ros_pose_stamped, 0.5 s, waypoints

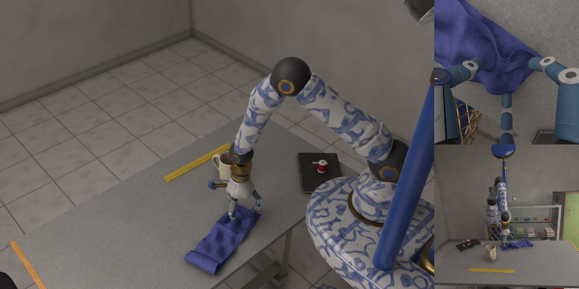R 423 177 40, 0 0 -100, 34 -94 0, 70, tips 0 -43 147, 37 21 147, -37 21 146. Camera -322 909 1191, 58 -50 -64, -66 -75 -1
pose: {position: {x: 0.4234, y: 0.1774, z: 0.0398}, orientation: {x: 0.985, y: 0.173, z: 0.000, w: 0.002}}
gripper: {position: 0.0700}
thumb: {thumb_x: 0.0000, thumb_y: -0.0431, thumb_z: 0.1465}
index: {index_x: 0.0373, index_y: 0.0214, index_z: 0.1467}
middle: {middle_x: -0.0371, middle_y: 0.0214, middle_z: 0.1464}

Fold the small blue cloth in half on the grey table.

pose: {position: {x: 0.4239, y: 0.1780, z: 0.0185}, orientation: {x: 0.986, y: 0.169, z: 0.001, w: 0.002}}
gripper: {position: 0.0702}
thumb: {thumb_x: 0.0000, thumb_y: -0.0433, thumb_z: 0.1465}
index: {index_x: 0.0376, index_y: 0.0216, index_z: 0.1467}
middle: {middle_x: -0.0369, middle_y: 0.0219, middle_z: 0.1465}
